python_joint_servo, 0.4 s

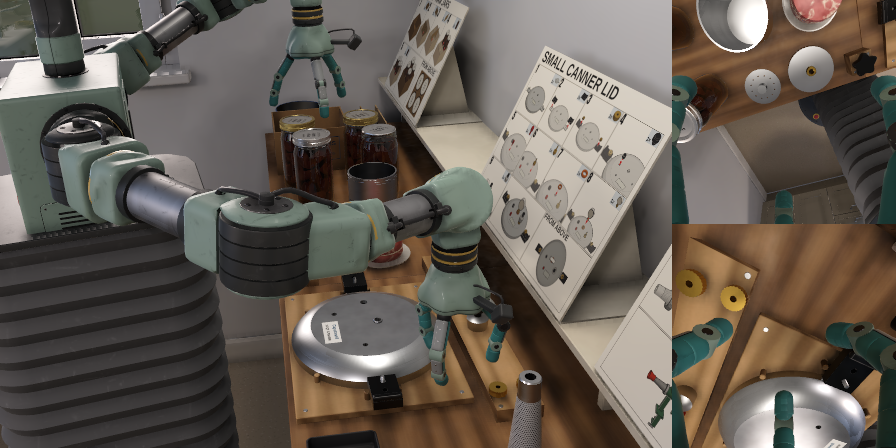R joints 89 65 -96 92 -121 99 11, 488 -435 77, 1 0 -100, -97 24 -1, 81, tips 0 -54 147, 40 23 146, -39 22 145. L joints 114 36 -91 103 -110 122 -63, 459 160 299, 0 0 -100, 0 -100 0, 142, tips 0 82 147, 71 -41 147, -71 -41 147. Torso joints 406. Base. Camera 129 -1177 673, 24 87 -43, 96 -29 -5
right.servo_j([1.545, 1.132, -1.673, 1.609, -2.118, 1.721, 0.194])
right.gripper.move(0.081)
right.move_thumb(0.000, -0.054, 0.147)
right.move_index(0.040, 0.023, 0.146)
right.move_middle(-0.039, 0.022, 0.145)
left.servo_j([1.988, 0.623, -1.586, 1.792, -1.922, 2.125, -1.108])
left.gripper.move(0.142)
left.move_thumb(0.000, 0.082, 0.147)
left.move_index(0.071, -0.041, 0.147)
left.move_middle(-0.071, -0.041, 0.147)
torso.move(0.406)
base.move(0.000, 0.000, 0.000)

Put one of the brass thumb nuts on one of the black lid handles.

right.servo_j([1.456, 1.058, -1.587, 1.428, -2.140, 1.703, 0.719])
right.gripper.move(0.046)
right.move_thumb(0.000, -0.037, 0.139)
right.move_index(0.023, 0.013, 0.133)
right.move_middle(-0.023, 0.013, 0.133)
